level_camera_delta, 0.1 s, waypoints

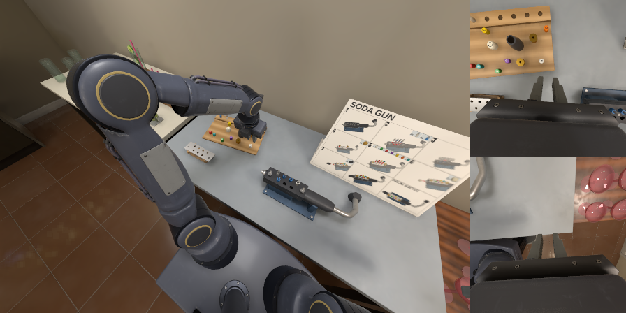R 512 437 -49, 0 100 0, 84 0 -54, 20. L 70 487 445, 16 96 24, 84 0 -54, 19. Base. Head 33 54. Camera 620, 0 81 58, 100 0 0

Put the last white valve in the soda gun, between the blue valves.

R500500499500499500500 L454510588500500500500 B500500500 E498500
